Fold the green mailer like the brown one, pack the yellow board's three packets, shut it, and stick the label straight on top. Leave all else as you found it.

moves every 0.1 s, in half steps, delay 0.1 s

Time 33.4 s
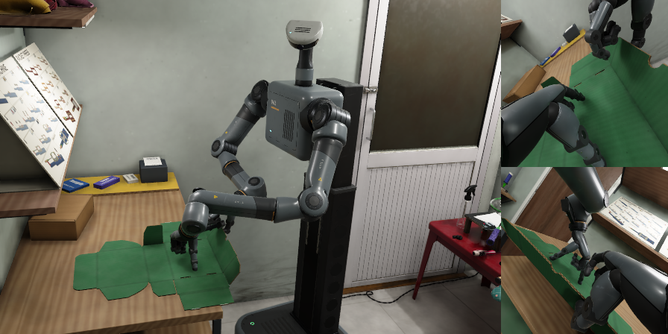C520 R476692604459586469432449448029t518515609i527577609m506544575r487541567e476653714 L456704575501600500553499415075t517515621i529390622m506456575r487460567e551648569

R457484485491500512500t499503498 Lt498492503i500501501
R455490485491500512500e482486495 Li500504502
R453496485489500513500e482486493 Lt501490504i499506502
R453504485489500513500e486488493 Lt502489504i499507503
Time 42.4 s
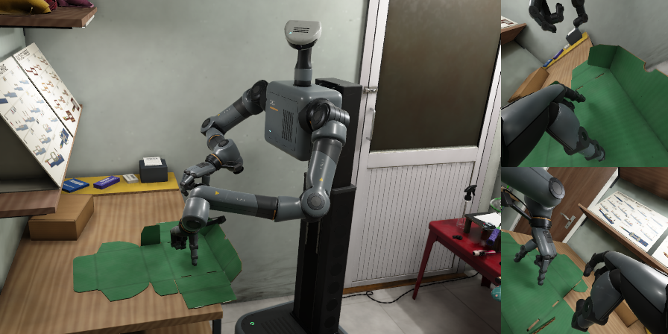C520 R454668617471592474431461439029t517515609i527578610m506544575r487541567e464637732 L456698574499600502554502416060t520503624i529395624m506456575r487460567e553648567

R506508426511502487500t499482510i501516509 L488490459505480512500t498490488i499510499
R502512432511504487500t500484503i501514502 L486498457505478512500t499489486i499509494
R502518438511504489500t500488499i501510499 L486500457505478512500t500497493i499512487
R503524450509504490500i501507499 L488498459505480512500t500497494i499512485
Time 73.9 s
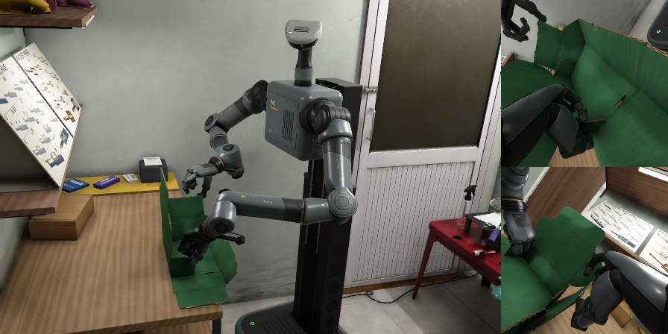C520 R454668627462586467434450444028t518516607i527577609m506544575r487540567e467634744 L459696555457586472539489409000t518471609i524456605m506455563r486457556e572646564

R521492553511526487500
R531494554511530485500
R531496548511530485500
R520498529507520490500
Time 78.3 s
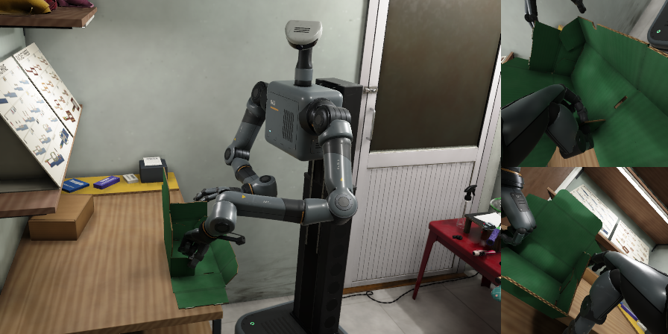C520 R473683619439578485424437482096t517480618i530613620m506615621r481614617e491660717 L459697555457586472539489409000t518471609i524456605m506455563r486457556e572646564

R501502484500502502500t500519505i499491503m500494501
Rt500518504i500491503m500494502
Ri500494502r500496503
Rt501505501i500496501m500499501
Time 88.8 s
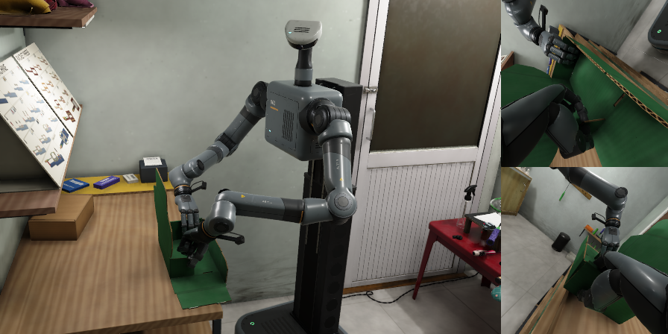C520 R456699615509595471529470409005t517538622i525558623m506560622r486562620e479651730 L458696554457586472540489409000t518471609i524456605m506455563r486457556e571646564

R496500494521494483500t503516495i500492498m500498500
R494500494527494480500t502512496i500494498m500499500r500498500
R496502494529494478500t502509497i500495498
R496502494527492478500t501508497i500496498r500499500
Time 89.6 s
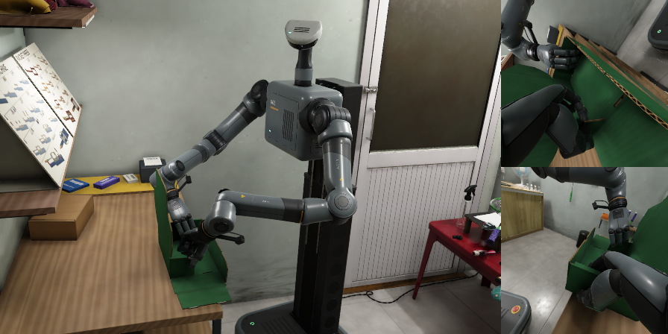C520 R456700614539592507533493406007t517537622i525560624m506561623r486560620e467645712 L458696554457586472539489409000t518471609i524456605m506455563r486457556e571646564

R498504498517492477500t500506499r500502501
R500506500515494477500r500503502
R502508500515494479500t500508498i500496499m500499500r500504502
R502510502515494481500
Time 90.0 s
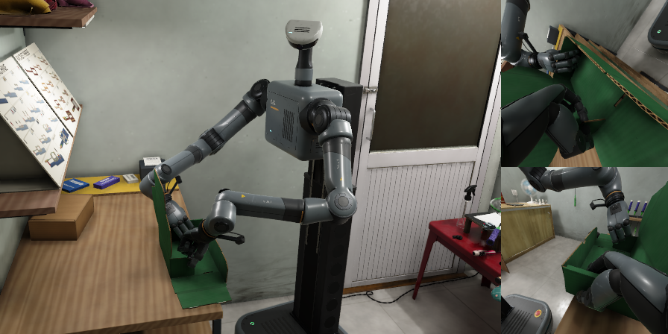C520 R456699614552583519537498407007t516536623i525559624m506561624r486559619e464641701 L458696555457586472539489409000t518471609i524456605m506455563r486457556e571646564

R504512502513494483500t501508498i500495499
R504514502511496485500m500499500
Rt503508498
R504516504507500490500i500494498m500499500
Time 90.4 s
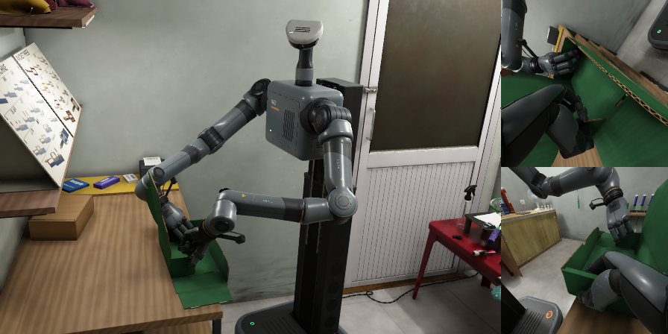C520 R456699614557578525541500409006t515537623i525559625m506560624r486559619e464638693 L459696555457586471539489409000t518471609i524456605m506455563r486457556e571646564

hold
hold
hold
Lt501497500i500504497m500500501
Lt500507508i501485510m500500514r500502505
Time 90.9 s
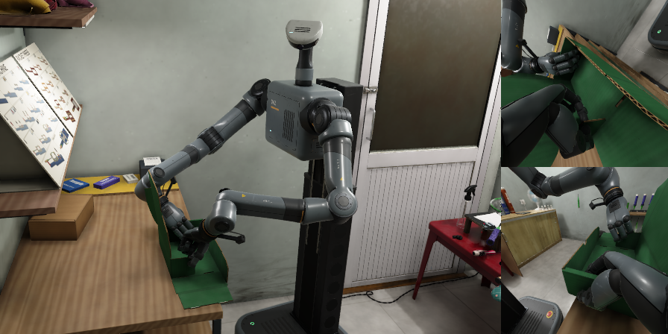C520 R456699614557578525541500409006t515536623i525559625m506560624r486559619e464638692 L459696555457586472540489409000t518471609i524456605m506455563r486457556e571646564

Lt498529514i504452515m500483540r501499530
Lt497552506i507422505m500442550r498466555
Lt498554492i507432493m500415530r494422547
Lt501540484i504459487r493419522
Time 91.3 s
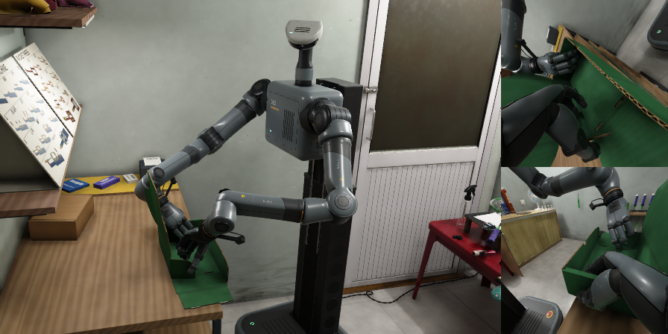C520 R456699614557578525541500409006t515536623i525559625m506560624r486559619e464638692 L459696555457586472539489409053t516497623i527413621m506442602r487457586e571646564

Lt502519488i502483490r495445497
Lm500488495r498480493
Lm500496498r499488494
Lt500501498
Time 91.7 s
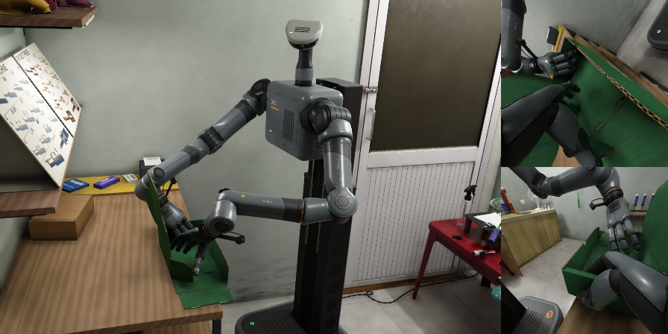C520 R456699614557578526541500409006t515536623i525559625m506560624r486559619e464638692 L459696555457586472539489409096t517536608i532370606m506370608r480376608e571646564

hold
Lt500501499
R504514504t503516494i499490497m500497499r500502501 L506480500t500495504i499506505m500506505r501507506
R504510504502502494500t505526489i499485494m500494498r500501501 L518440503t500492508i499511509m500511509r501513510
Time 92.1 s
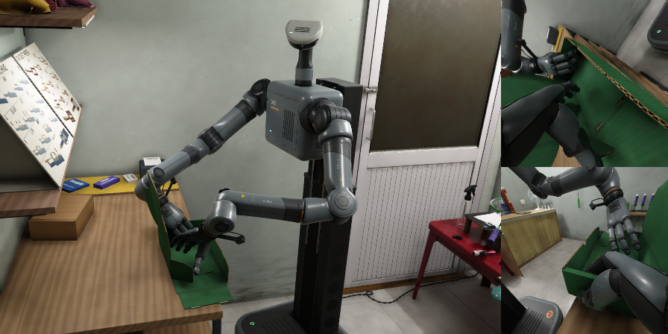C520 R456699614557578526541500409006t515537623i525559625m506559624r486559619e464638692 L459696555457586472539489409096t517537606i532370606m506369608r480369605e571646564

R506508506500504496500t505529486i499483493m500493497r500500501 L528418506502498500500t500489509i499512510m500512510r501513510e531486488
R506504506500504498500t506529486i499482492 L528422506504492500500t500489507i499511509m500512509r501513509
R508502506500506498500 L524444503506484498500t500488506i499512508m500512508r501512508
R512502507500506498500r500499500 L518472497510476499500i499513508m500513507r501512506
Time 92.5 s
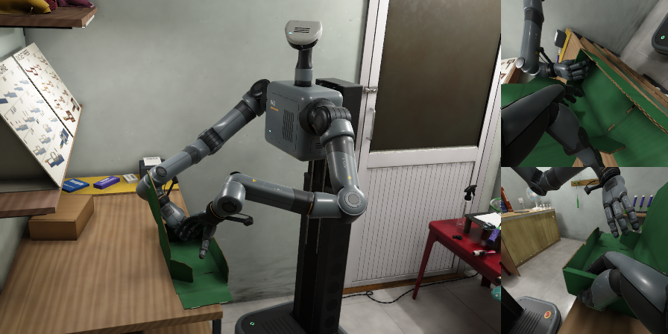C520 R457699614556579524539500408004t515538623i525558625m506558624r486559619e464639695 L464680556458586471543491410096t517525616i530383617m506383619r481385617e578644562

R514502507500508496500 L515492491512470499500i498514506m500513504r501513503
R516502505498508496500 L513500491512466499500i499513504m500513502r501511501
R514504505500508496500 L511500491514466499500t500497501m500506500r500505500
R512504505 L510500493514466499500t500496502m500505500r500503500
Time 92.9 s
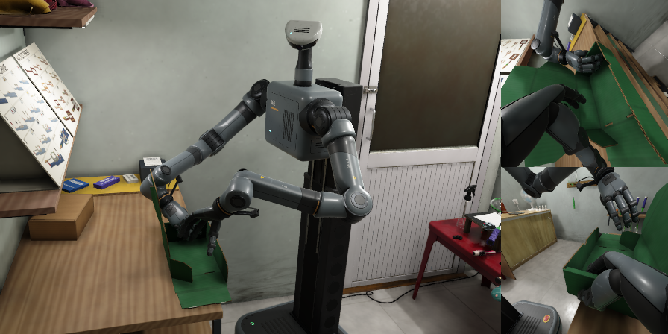C520 R460698614558579520535498406004t515538623i525558625m506558624r486559619e465642700 L468678554466589470563498422096t517517620i528400625m506399624r483400621e582645564

R510506503502504494500 L513502491512466499500t499491504
R506510502504502492500 L513502489512466499500t499489503
R504512502506500492500 L513502489514466499500t500494502i500505501m500503501
R504514502507498490500 L511500489514466499500t500497501i500501500m500500501e508520529
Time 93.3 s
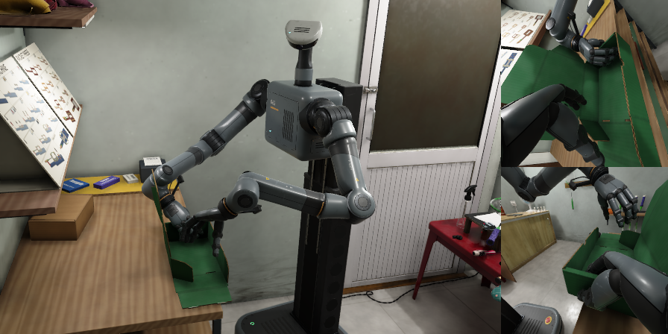C520 R461698615559578521534500406004t515538623i525558625m506558624r486559619e465642701 L471678553474592472580505441090t517508623i528402625m506402624r483401621e586648568

R504514502507498488500 L511502489512466499500t500497501i500501500m500501500
L511502489512466499500t500487503i500505501m500503500
L511504489512466499500t500478503i499511502m500507500
R504514504505502490500 L511502487514466499500t500502499i500498499m500498500
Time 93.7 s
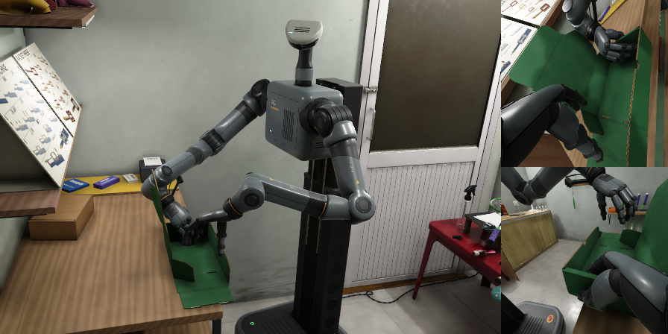C520 R461698615559578523535501406004t515538623i524558625m506558623r486558619e465641699 L474678551481595475593509464079t517501625i528406626m506404625r483401621e588652574

L511502487514466497500t500508498
L511502489512466497500t500513497
L509502488512466499500
L511502489514466499500
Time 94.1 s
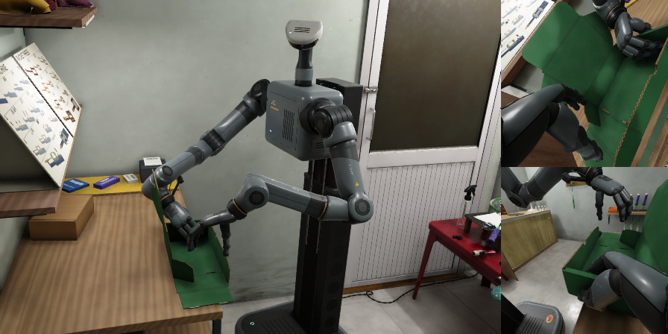C520 R461698614559578522535500406004t515538623i524558625m506558623r486558619e465642700 L477678549488597481599510490085t517504624i528403625m506402625r483401621e588655580

L511502487514466499500
L511502487512466499500
L511504489512466499500
L513504489512466499500
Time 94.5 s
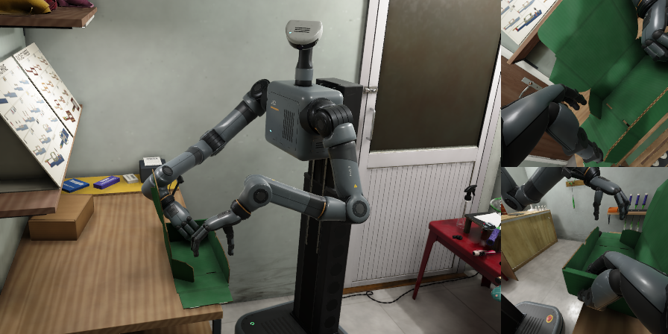C520 R461698614559578522535500406004t515538623i524558625m506558623r486558619e465642700 L480678547492599488598510516086t517505624i528403624m506402625r483401621e587658585

L511504487512466499500
L511504487512468497500
L507516486512470497500
L503536488508474496500
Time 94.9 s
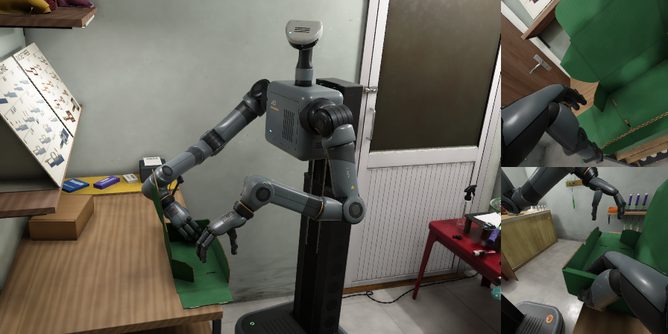C520 R461698614559578522535500406004t515538623i524558625m506558623r486558619e465642700 L483679545495600495591507541086t517505624i528403624m506402625r483401621e585661591

L499554490506480494500
L495566490504484492500
L492554492502488494500
L496528496
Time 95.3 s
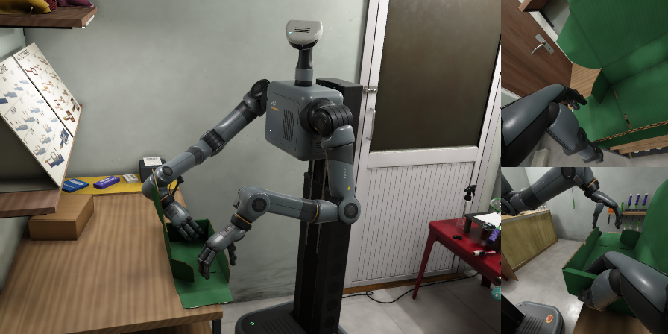C520 R461698614559578522535500406004t515538623i524558625m506558623r486558619e465642700 L483691543499600500584501554086t517505624i528403624m506402625r483401621e582662595

hold
L500502498500500500500
hold
L484500497
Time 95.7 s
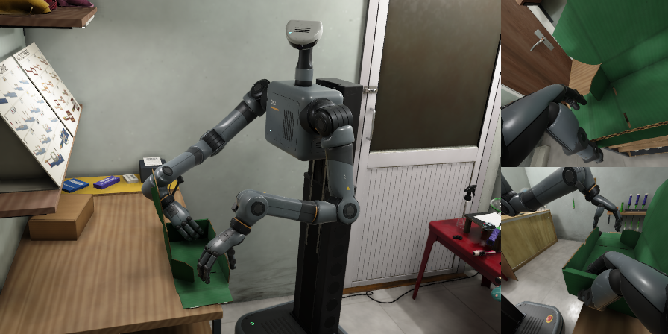C520 R461698614559578522535500406004t515538623i524558625m506558623r486559619e465642700 L483692543500600500583501555086t517505624i528403624m506402625r483401621e581663596

L460500496
L448500505502504498500
L447500519502510498500
L456500537500520500500
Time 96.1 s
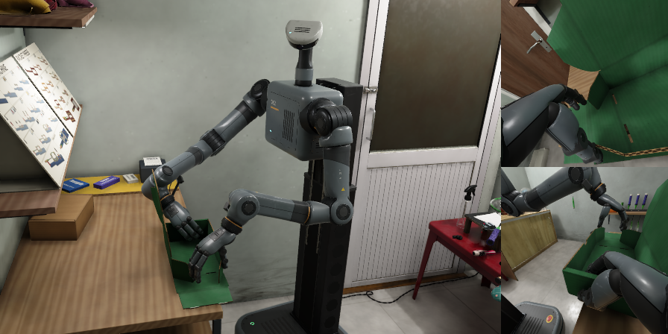C520 R461698614559578522535500406004t515538623i525558625m506558623r486558619e465642700 L476692544500600501585499553087t516505623i528403624m506402625r483401621e576663593

L469500554500528502500
L476500563500528502500
L478500565500522500500t503499501
L476500569500516500500
